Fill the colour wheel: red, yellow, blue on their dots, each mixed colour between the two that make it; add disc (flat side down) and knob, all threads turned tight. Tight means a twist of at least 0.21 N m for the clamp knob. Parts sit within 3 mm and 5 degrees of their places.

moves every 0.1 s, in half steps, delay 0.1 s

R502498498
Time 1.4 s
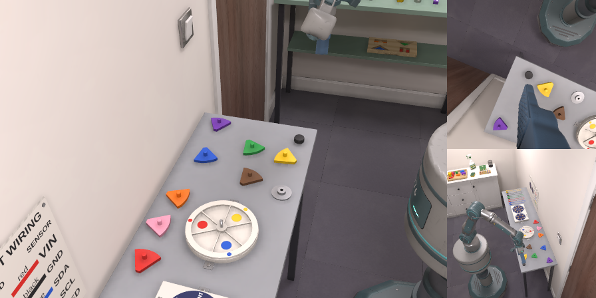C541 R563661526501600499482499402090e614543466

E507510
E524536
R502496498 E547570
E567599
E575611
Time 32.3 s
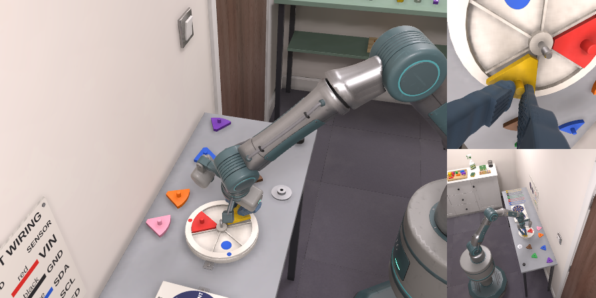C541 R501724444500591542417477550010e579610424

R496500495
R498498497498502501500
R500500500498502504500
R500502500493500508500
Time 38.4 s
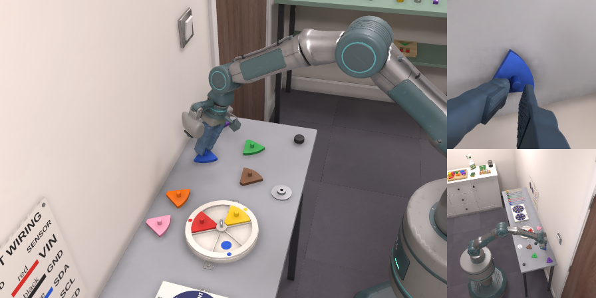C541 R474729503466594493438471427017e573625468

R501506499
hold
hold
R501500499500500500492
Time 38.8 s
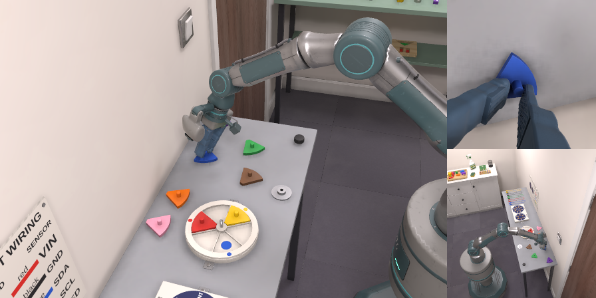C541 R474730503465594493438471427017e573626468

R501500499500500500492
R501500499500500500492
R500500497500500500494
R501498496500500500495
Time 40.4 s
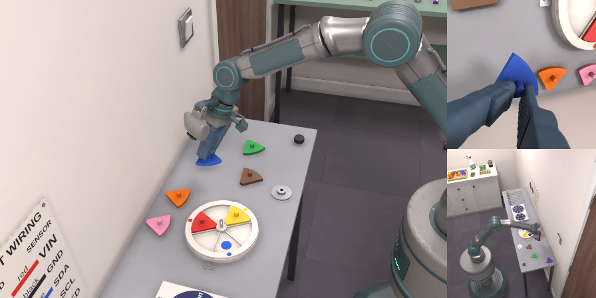C541 R479711476466593488442469425011e582611455

R525498361493492498500
R527498362493492498500
R528496362493492498500
R527498362493492498500
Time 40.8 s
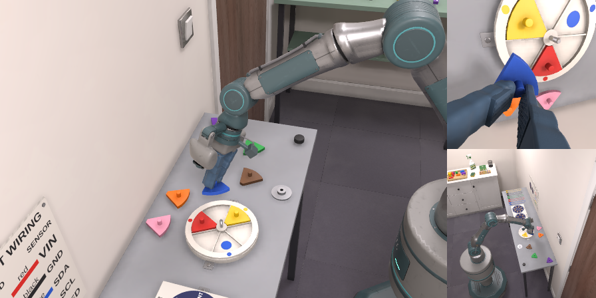C541 R484711448468593483445467423011e586605444

R527500364493492498500
R523514379494494499500
R517538410494494499500
R511552444
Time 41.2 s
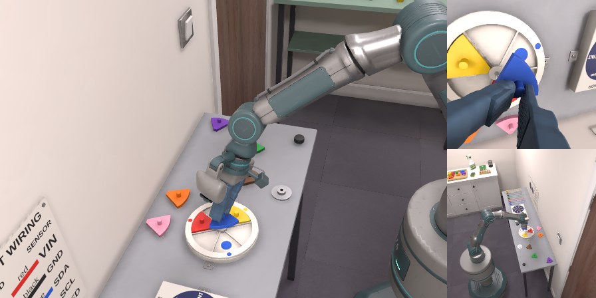C541 R489713423470593479448465422011e589602434

R505548476
R504530495
hold
hold
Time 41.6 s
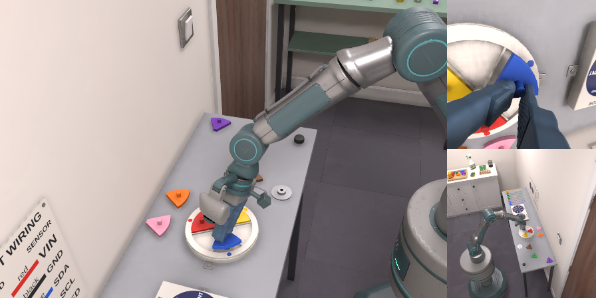C541 R489722418470593477449464422011e586604432

hold
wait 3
R502498503
hold
hold
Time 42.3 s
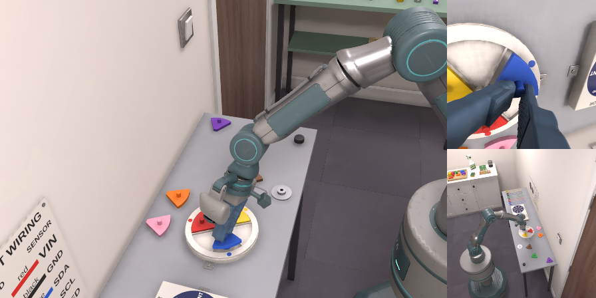C541 R489722418470593477449464422011e586605432

hold
R503504500
R503510498501502502500
R503514498
R503512500
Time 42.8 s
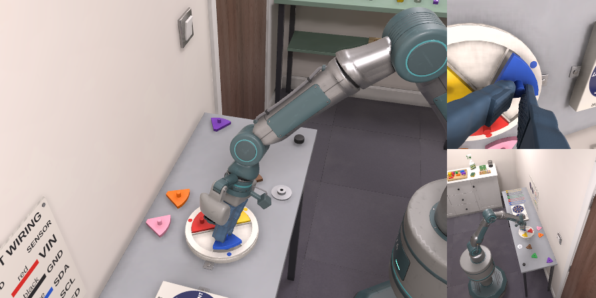C541 R490724418470593477449464422011e585605431

R502506506
R500500510
R500496507501500502500
R500498503504500502500
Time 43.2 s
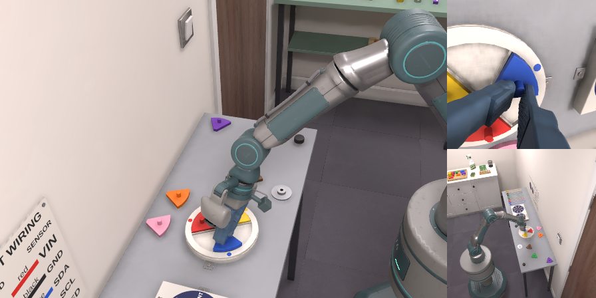C541 R490725419470593477449464422011e584605432

R501502502508500501500
R501502502511500502500
R503504500512500503500
R502504499512500503500
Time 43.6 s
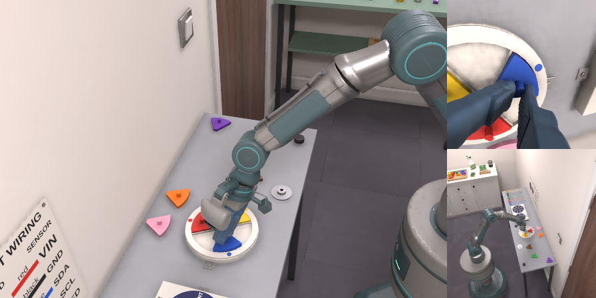C541 R490726419469593482449468420011e584605431

R502502499510500503500
hold
R503500500501500502500
hold
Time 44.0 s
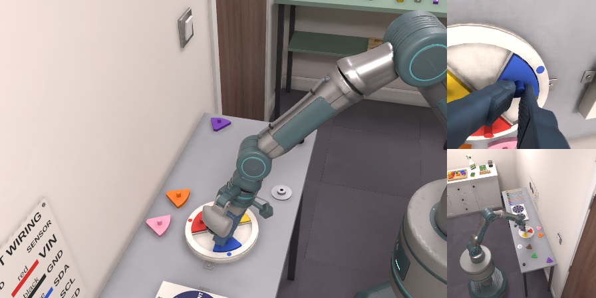C541 R490727419467594488450472418010e585605429

hold
R503500500500500500510
R503500500500500500507
hold
hold
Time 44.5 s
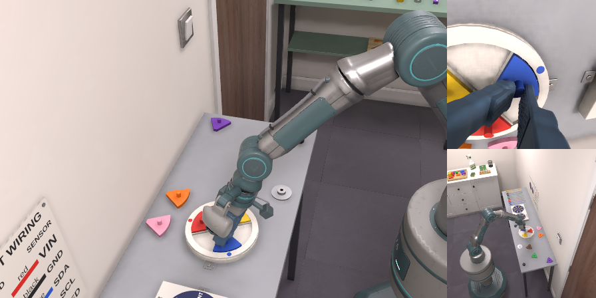C541 R490727418467594489450472418015e585605428

hold
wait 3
R503486500
R501468502
R495436506
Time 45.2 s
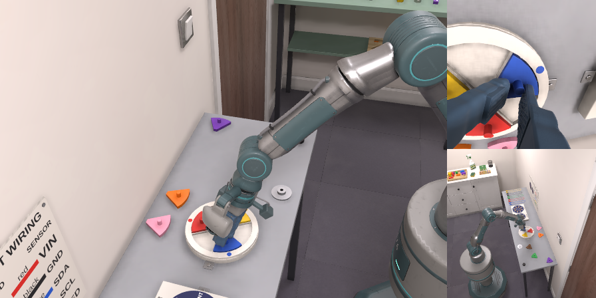C541 R490725418467594489450472418018e586604429

R484420519501502502500
R460430551502506506500
R437460584505510506500
R421484608505512506500
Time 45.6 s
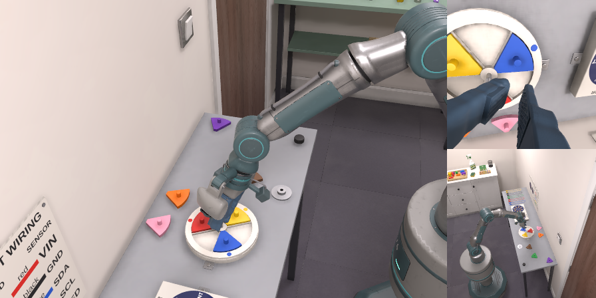C541 R484712425465593491448472419018e588603432

R418492613506512508500
R419496613506512511500
R420498611506512510500
R428514600508510509500
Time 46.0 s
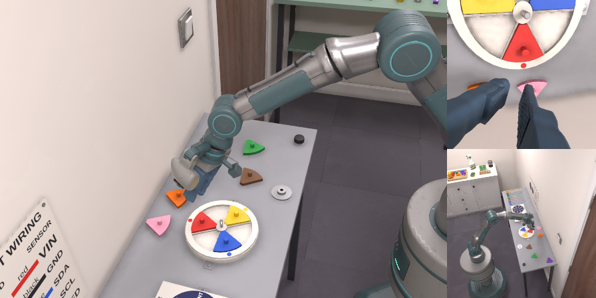C541 R467711447460591497443472423018e578611440

R442532579507508507500
R467540547504506504500
R487534521
R500518503
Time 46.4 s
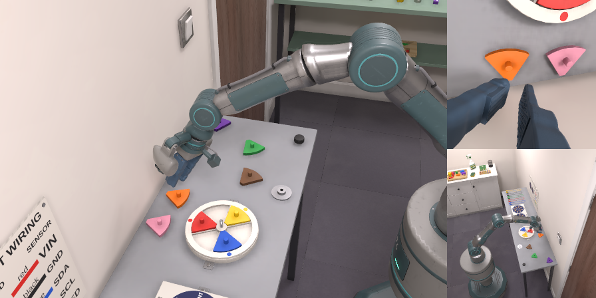C541 R457718461457590501440473425018e571619444

R501506499
hold
hold
hold
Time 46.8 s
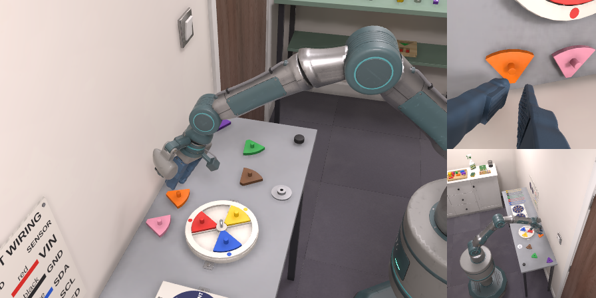C541 R457720461457590502440473425018e570619444

hold
hold
R503498497
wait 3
R501504501
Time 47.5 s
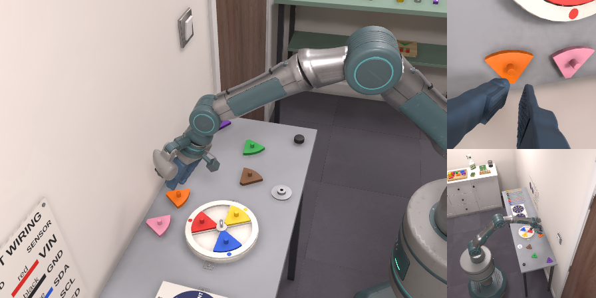C541 R457720461457590502440473425018e570619444

R501510504
R501524507
R501530507
R501534504
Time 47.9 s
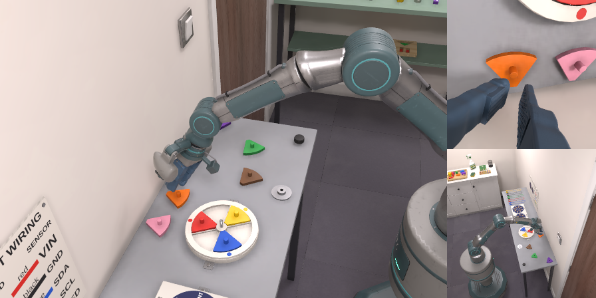C541 R457723462457590502440473425018e569620445

R501528501500500503500
R503524500
R501516499
R501506499
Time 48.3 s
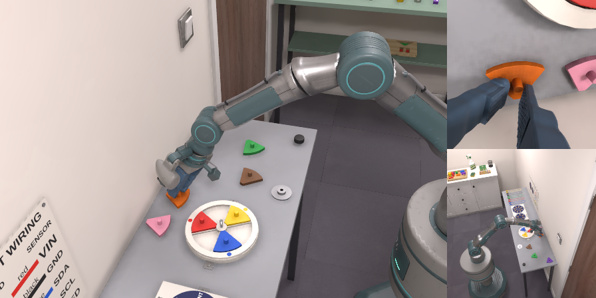C541 R457730462456590502440472425018e567623445

hold
hold
R501500499500500500483
hold
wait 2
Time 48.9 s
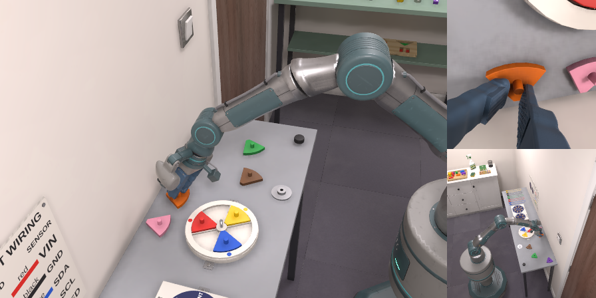C541 R457730462456590502440473425012e567623445

hold
hold
R501492499
R501480499
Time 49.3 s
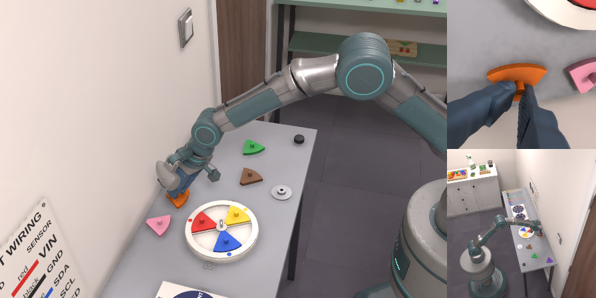C541 R457730462456590502440472425010e567623445

R501456499
R504430499500498500500
R509422494500488500500
R517432489500472497500
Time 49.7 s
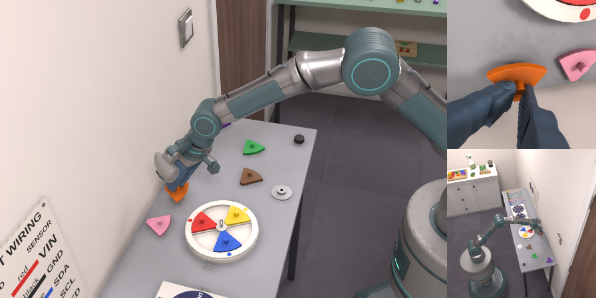C541 R457721462456590502441472424010e570620445

R523454484499458496500
R526470481499450496500
R527482479498446497500
R530488476501442497500
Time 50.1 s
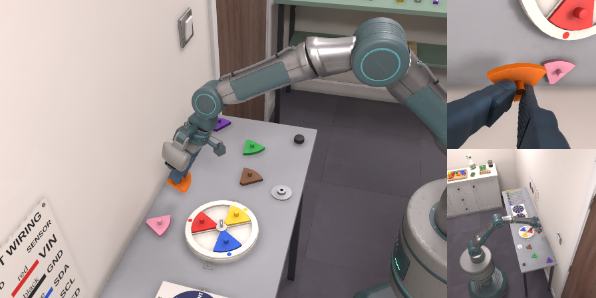C541 R462712458460591487469473409010e574616447

R532492474501438497500
R535496474501436496500
R535498474501434496500
R538500474501432494500
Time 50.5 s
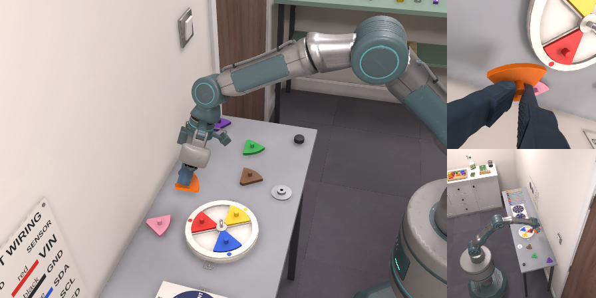C541 R468711454469591474505474404010e574616448

R539498475502430496500
R540500475503430494500
R540500476503430497500
R538500475503432497500
